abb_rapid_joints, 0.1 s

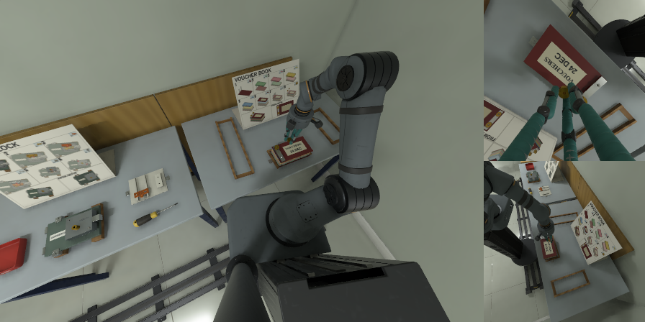R joints 75 -75 37 107 -12 43 -109, 466 -151 118, 0 -1 -100, -99 -16 0, 23. Torso joints 773. Base. Camera 3 161 808, 47 -6 -88, -13 -99 0
MoveAbsJ [74.8,-75.4,36.6,107.0,-12.0,42.5,-108.6], vmax, fine, tool0;
g_MoveTo 23.4;
Set_torso [772.6];
Set_base [0.0,0.0,0.0];

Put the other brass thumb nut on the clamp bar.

MoveAbsJ [75.9,-79.7,33.6,113.5,-10.0,38.7,-126.8], vmax, fine, tool0;
g_MoveTo 17.3;
